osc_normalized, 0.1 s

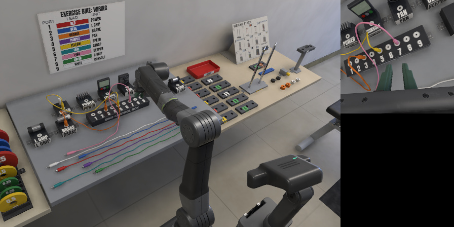R 625 -83 142, 48 7 -87, -26 -94 -22, 19. Base. Camera -215 483 974, 54 -50 -68, -60 -79 12

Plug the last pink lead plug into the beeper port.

[-0.050, 0.098, 0.027, 0.087, 0.088, -0.095, 0.65, 0.000, 0.000, 0.000]
